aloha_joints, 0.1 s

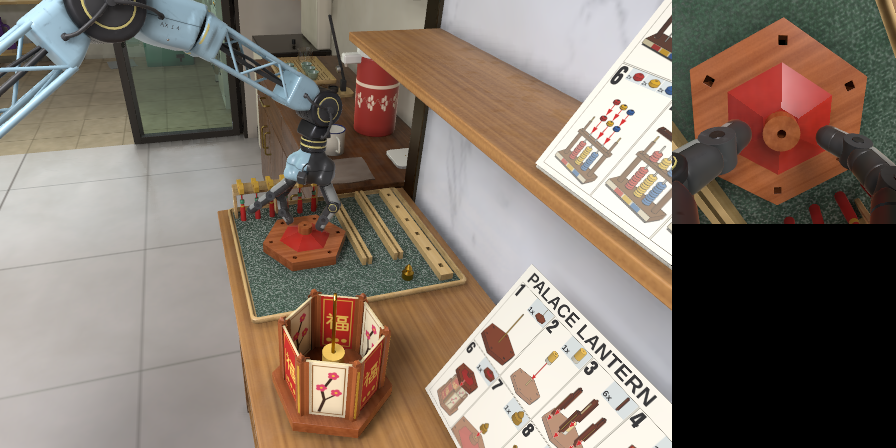R joints -5 54 -16 73 10 64 -132, 830 -64 866, -18 -5 -98, -52 85 6, 55, tips 0 -40 176, 30 125 157, 0 38 178, -30 122 159. Torso joints 476. Base. Camera 174 -806 1533, 59 57 -57, 71 -70 3
[-0.095, 0.951, -0.276, 1.278, 0.179, 1.120, -2.305, 0.36, 0.000, -0.040, 0.176, 0.030, 0.125, 0.157, 0.000, 0.038, 0.178, -0.030, 0.122, 0.159, 0.476, 0.000, 0.000, 0.000]

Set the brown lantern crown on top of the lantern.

[-0.093, 0.959, -0.272, 1.281, 0.179, 1.107, -2.304, 0.36, 0.000, -0.040, 0.176, 0.030, 0.125, 0.157, 0.000, 0.038, 0.178, -0.030, 0.125, 0.156, 0.477, 0.000, 0.000, 0.000]
